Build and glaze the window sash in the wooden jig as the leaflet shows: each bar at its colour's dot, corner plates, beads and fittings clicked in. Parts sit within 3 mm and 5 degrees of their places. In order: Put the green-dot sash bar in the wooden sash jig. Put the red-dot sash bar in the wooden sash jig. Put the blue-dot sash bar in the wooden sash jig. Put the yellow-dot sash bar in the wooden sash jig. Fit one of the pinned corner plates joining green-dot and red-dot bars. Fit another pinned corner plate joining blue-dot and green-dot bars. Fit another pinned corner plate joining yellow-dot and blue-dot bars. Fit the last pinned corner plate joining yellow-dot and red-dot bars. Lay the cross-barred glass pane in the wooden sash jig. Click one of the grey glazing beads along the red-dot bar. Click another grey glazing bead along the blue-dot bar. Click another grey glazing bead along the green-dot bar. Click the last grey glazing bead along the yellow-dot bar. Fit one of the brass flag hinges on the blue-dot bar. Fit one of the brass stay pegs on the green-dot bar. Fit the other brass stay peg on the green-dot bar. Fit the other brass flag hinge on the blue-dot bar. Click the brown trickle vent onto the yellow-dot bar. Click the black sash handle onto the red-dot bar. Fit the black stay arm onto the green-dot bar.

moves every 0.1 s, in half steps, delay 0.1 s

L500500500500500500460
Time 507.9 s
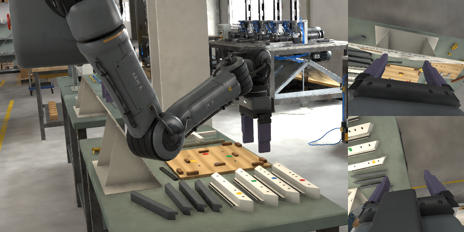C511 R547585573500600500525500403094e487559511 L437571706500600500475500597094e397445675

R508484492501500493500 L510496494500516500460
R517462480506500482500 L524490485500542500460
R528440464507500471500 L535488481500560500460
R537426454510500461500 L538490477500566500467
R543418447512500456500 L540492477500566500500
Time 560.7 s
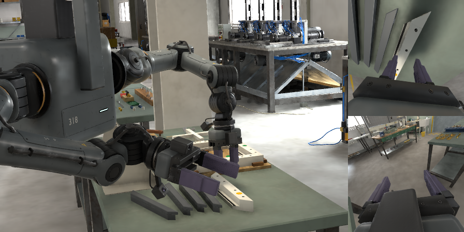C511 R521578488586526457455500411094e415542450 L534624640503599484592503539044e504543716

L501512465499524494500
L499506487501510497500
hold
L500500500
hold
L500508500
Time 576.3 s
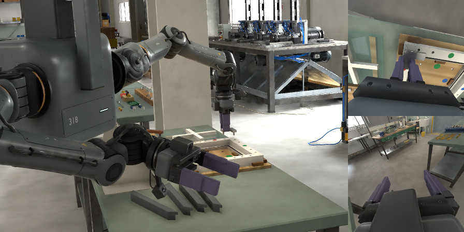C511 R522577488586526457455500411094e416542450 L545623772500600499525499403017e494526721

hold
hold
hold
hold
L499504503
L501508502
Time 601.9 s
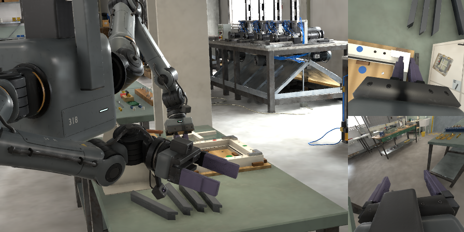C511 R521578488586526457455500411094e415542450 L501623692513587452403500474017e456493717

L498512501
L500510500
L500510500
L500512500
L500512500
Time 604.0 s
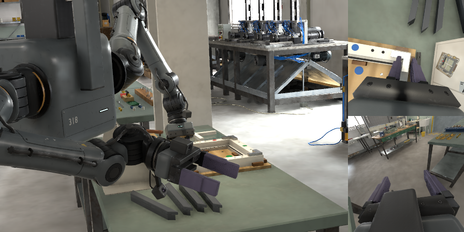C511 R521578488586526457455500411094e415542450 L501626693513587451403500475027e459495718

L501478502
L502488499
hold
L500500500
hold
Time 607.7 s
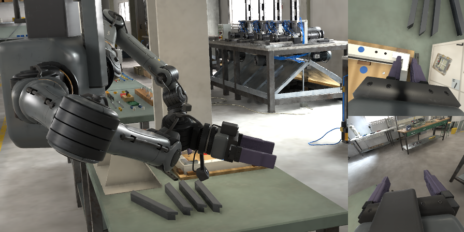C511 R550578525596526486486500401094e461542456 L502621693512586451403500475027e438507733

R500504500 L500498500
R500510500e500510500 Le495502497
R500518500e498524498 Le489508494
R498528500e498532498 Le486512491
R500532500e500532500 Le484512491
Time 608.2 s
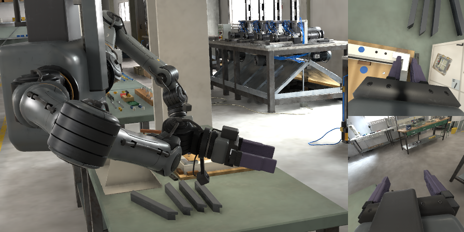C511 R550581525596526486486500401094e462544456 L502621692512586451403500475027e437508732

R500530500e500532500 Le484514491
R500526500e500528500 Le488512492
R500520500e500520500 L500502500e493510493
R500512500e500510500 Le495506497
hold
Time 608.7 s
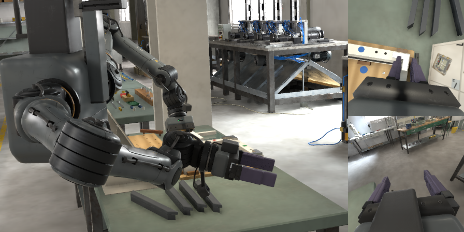C511 R550588525596526486486500401094e462552456 L502621693512586451403500475027e433511730

hold
hold
L499500504500498500500
L498498531505486505500
L496496562510472510473
L498496588515460511500
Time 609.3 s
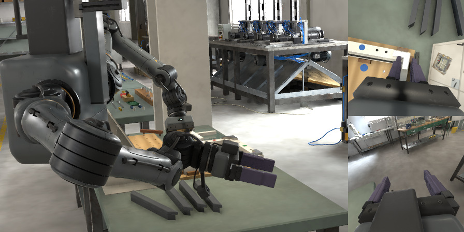C511 R550588525596526486486500401094e461552456 L502621695513587453405499470027e432510729

L501496606517452513500
L502498612517448513500
L503500614518446511500
L500502612518444507500
L500502612517444505500
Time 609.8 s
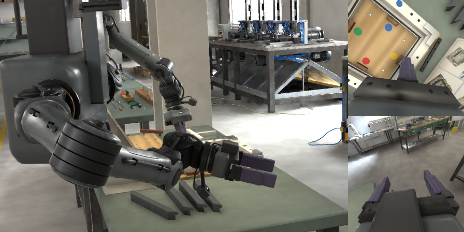C511 R550588525596526487486500401094e461552456 L502620724519595475428496431000e429506727

L501502614517444503500e495512505
L503502614515444501500e496518509
L502502612514444497500
L500502612515444495500
L501502614514444491500
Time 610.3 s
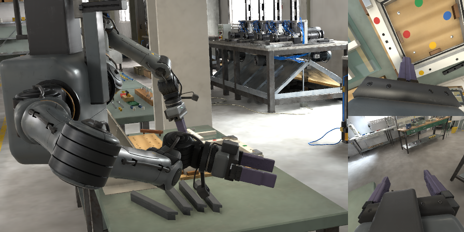C511 R550588525596526486486500401094e461552456 L502621755525597500473507404000e428510728

L501504614514446489500
L503504614514446487500
L502504612513446483500
L502502612514446481500
L500504612514446479500e508542517
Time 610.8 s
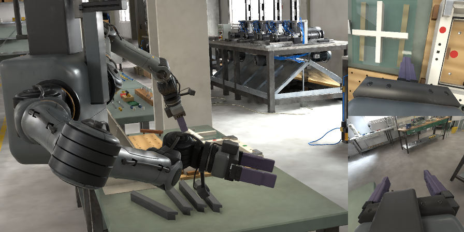C511 R550588525596526487486500401094e461552456 L503622786529592526526518405000e430517732

L502504612513448475500e510548518
L502504612513450473500e518548517
L502504612512452471500e524550516
L502504612512454469500e529554514
L502504612514454467500e535560513
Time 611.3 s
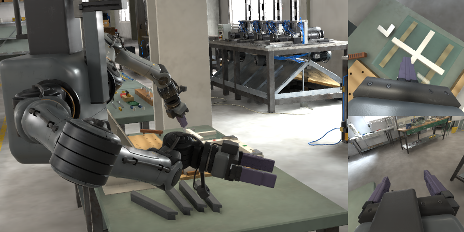C511 R550588525596526486486500401094e462552456 L503623817530581550572515432000e435529737

L502506610513456465500
L502508602511460465500
L502510589510466469500
L503508565509476476500
L503506542507486484500
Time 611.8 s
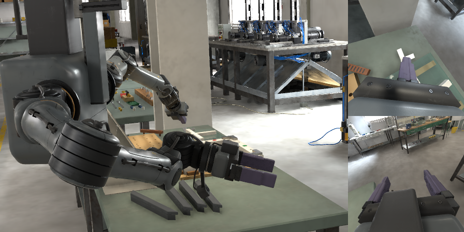C511 R550588526596526486486500401094e461552456 L503624846529566569594493466000e448547738

L502504520504494491500
L503502505
hold
hold
hold
hold
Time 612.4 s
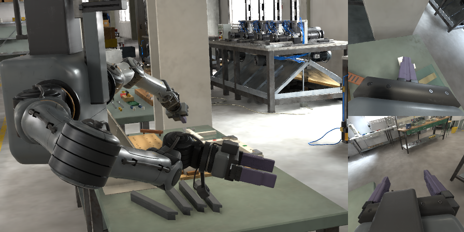C511 R550588525596526486486500401094e461552456 L504625852530561573595487472000e453552738

L504518499500496498500
L506536499500492498500
L507542496500492498500
L504534497500494498500
L502524500
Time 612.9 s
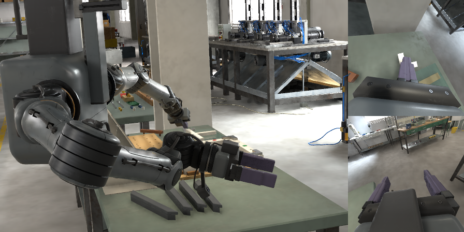C511 R550588525596526486486500401094e461552456 L505633851527561574596485477000e458558736

L500518500
L502514498
L504512497
hold
L501512494
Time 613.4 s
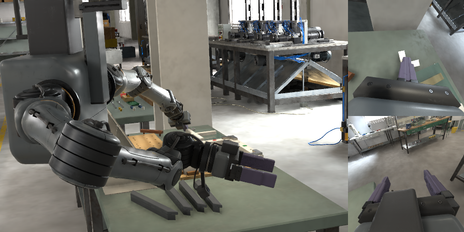C511 R550588526596526486486500401094e461552456 L505635852527561575596485477000e460561736

L492512491
L483512489
L477512486
L475510487
L475508489
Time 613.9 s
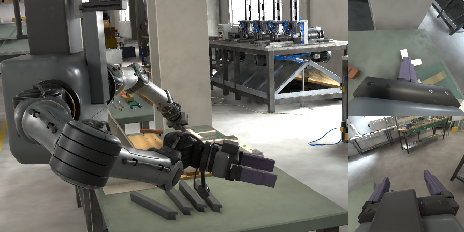C511 R550588526596526487486500401094e461552456 L501636850527561575596485477000e456556737

L478506490
L478502492
L476500493
L476500493
L478500494
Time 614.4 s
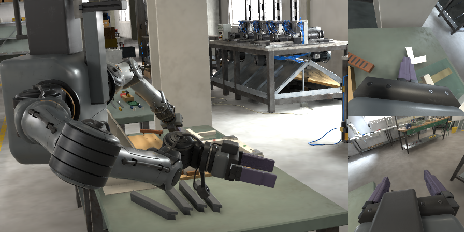C511 R550588525596526486486500401094e461552456 L495637848527561574596485477000e452552738

L478500494
L478498494
L478500494
L480500494
L489500496
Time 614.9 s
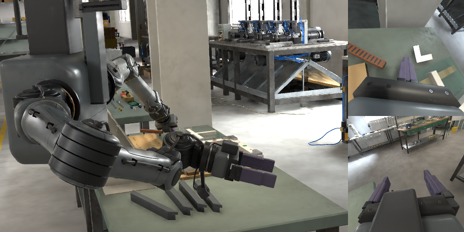C511 R550588525596526486486500401094e461552456 L489637846527561574596485477000e448548738

L498498498
L500484500
L498466502
L497458505
L493462507498496498532
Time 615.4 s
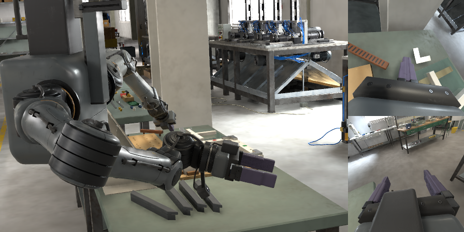C511 R550588525596526486486500401094e461552456 L488630846527561574596485477000e445543739

L488474513492478491500
L482486520487460486500
L482494522487456486500
L482494520491460487500
L490498510494476493500
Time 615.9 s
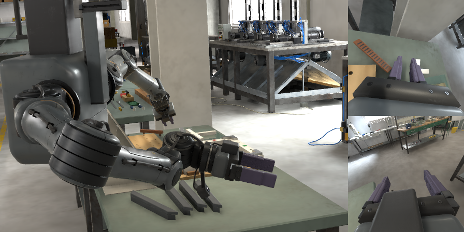C511 R550588525596526486486500401094e461552456 L484626851512566574597475506030e446544739

L496500503
hold
hold
L510498508507512513540
L519498514513522526540
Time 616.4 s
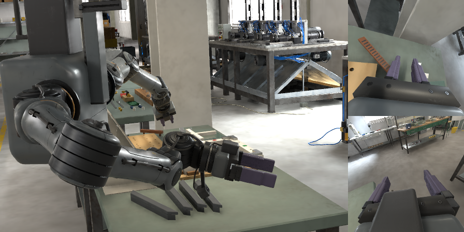C511 R550588525596526486486500401094e461552456 L483626852509566574596474512032e449547738

L524498516516526529540
L522496516516526529540
L522496518517524531540
L522496516517524531538
L521496514514522530500
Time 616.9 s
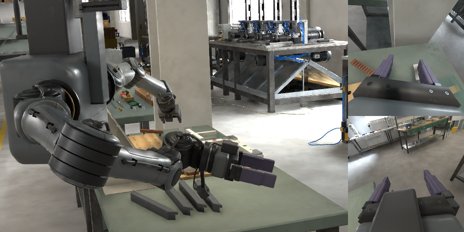C511 R550588525596526486486500401094e461552456 L490625857509557581599503486072e454552738

L517496513513518526500
L510498508509510514500
hold
hold
hold
hold
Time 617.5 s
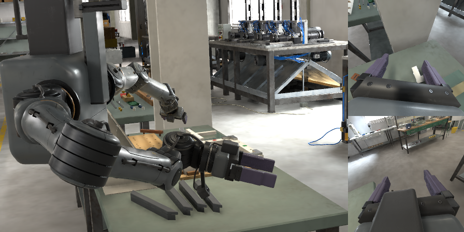C511 R550588525596526486486500401094e461552456 L492624859510552585595519477090e457557737

L502516500
L502532502
L502536500
L500526498
L496516499
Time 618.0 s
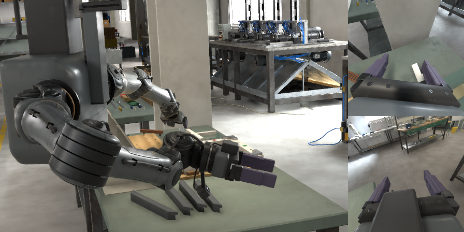C511 R550588525596526486486500401094e461552456 L493631859510552585595519477090e461564735

L492510500
L487506497
L480504492
L476502491
L476502491
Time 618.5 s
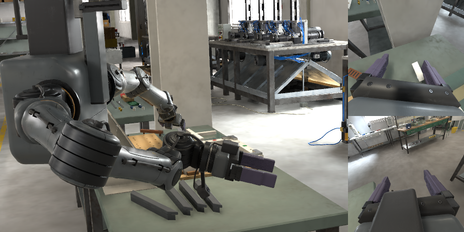C511 R550588526596526487486500401094e461552456 L489632858510552585595519477090e457560736

L476502491
L476502493
L476502493
L476502491
L474502491
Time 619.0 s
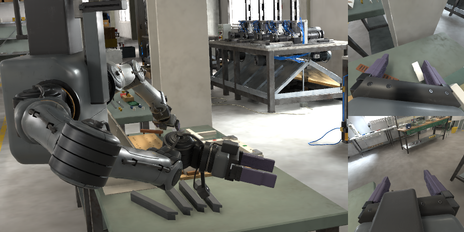C511 R550588526596526486486500401094e461552456 L483632856511552585595519477090e453554738

L478502492
L487502495
L496498499
L500482500
L502464502498500500500
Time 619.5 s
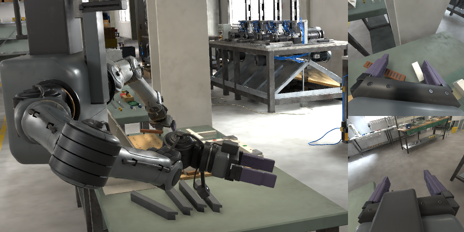C511 R550588525596526486486500401094e461552456 L479632854510552585595519477090e451550738

L506462501494494491500e480472502
L510472498490486480460
L511490492483474465460
L511500492479464455460
L513506491476460454500
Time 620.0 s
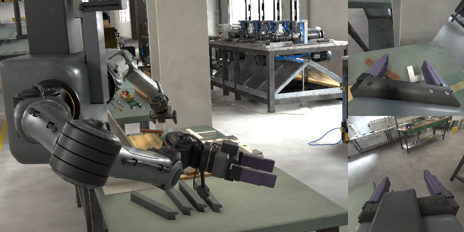C511 R550588525596526486486500401094e461552456 L481625853509559580599498490083e448545738

L513506491477462458460
L507504494487476474471
L502502500496492491500
hold
hold
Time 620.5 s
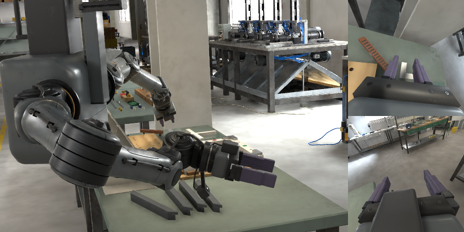C511 R550588525596526486486500401094e461552456 L483626852508567574595473514032e449547738

hold
hold
L504518499
L508534500500498500500
L510538498
L510532500500498500500
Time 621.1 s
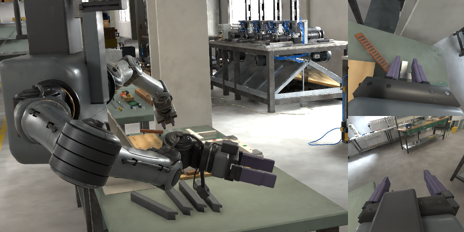C511 R550588525596526486486500401094e461552456 L484631852508567574595473515032e452550738

L507524503
L504516501
hold
hold
L498500500500500500468
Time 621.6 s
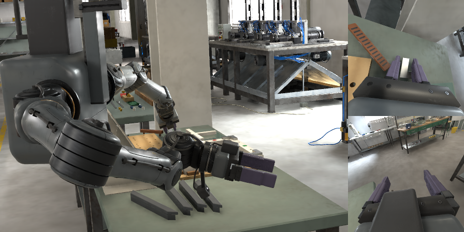C511 R550588525596526486486500401094e461552456 L486636852507567574595473515032e456556737

L500500500
hold
hold
hold
hold
L500496500
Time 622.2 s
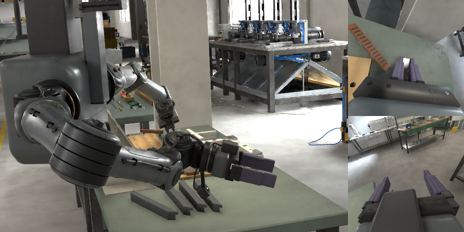C511 R550588525596526486486500401094e461552456 L486636852507567574595473515017e456556737

L500474500
L500450500
L498446502
L500458502
L500478500
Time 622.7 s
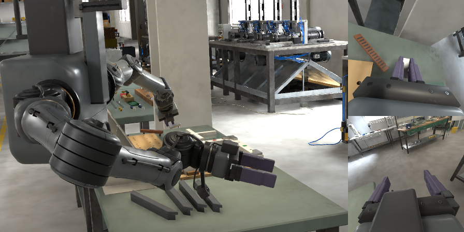C511 R550588526596526486486500401094e461552456 L486625852507567574595473515017e451548738

hold
L500498500
hold
L499498496500502500500
L502494471495512507500
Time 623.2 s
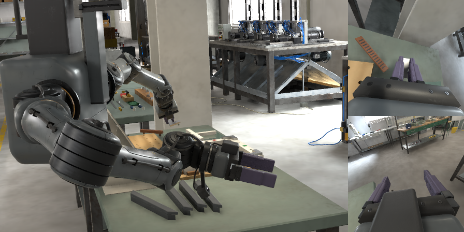C511 R550588525596526486486500401094e461552456 L486624852508567574595473515017e450547738

L504486440491524514500
L507482413487536517500e425422493
L509484394486546519500e422424487
L509488386484550520500
L511490383486552519500
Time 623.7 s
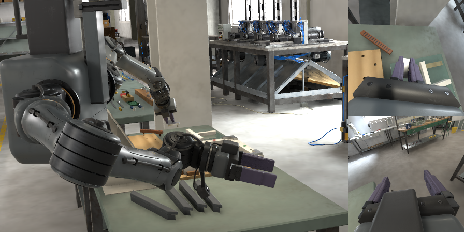C511 R550588525596526486486500401094e462552456 L487620828519576562598489483017e432528736

L513492385487554517500
L511494383489554517500
L509494384491554514500
L511496383492554512500
L510498382494556509500e468462472
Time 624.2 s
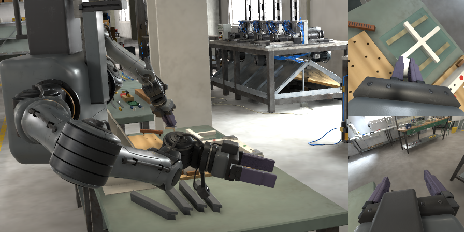C511 R550588525596526486486500401094e461552456 L489618800532584544581499442017e423514730

L510498382493558507500e468468474
L510500382495558505500
L509502384496556503500
L507508394498550500500
L506512411498542498500
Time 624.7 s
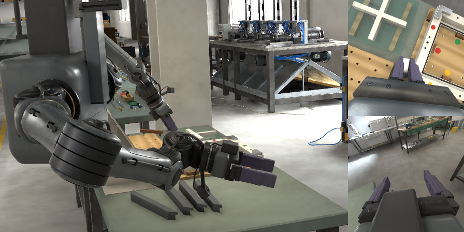C511 R550588525596526486486500401094e461552456 L492618768545587521542501409017e416505723

L505516446500526498500
L501520477500512500500
L501514494
hold
hold
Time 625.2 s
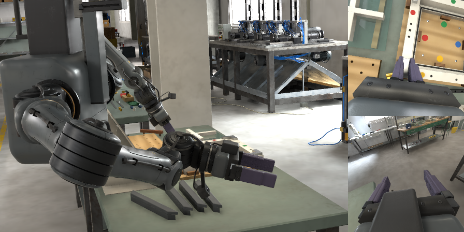C511 R550588525596526486486500401094e462552456 L492622758548587513526500403017e416504722

hold
L500504502
L500510502
L500512500
L500512498
L500510498
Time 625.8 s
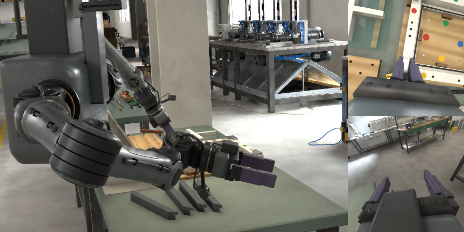C511 R550588525596526486486500401094e462552456 L492624758548587513526500403017e416506723

L500510500
L500512500
L500512500
L500510498
L500510498
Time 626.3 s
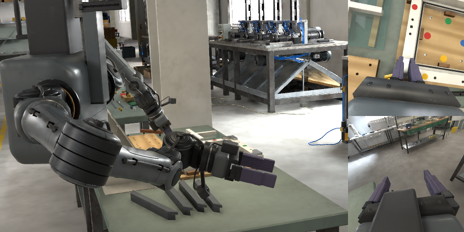C511 R550588525596526486486500401094e462552456 L492627758548587513526500403017e417507725

L499512496
L499516496
L501520494
L500524492
L500528492498500500500
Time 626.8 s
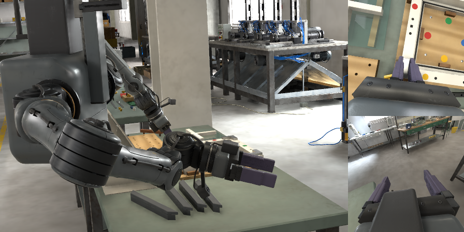C511 R550588526596526487486500401094e462552456 L492627758549586514526500403017e417508725

L500532490
hold
L499502496498500502500
hold
hold
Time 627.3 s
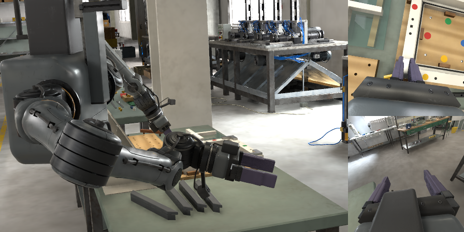C511 R550588525596526486486500401094e462552456 L492628758549586514526500403017e417508725

hold
hold
hold
L500502500498500502510
L500502500498500502509
hold
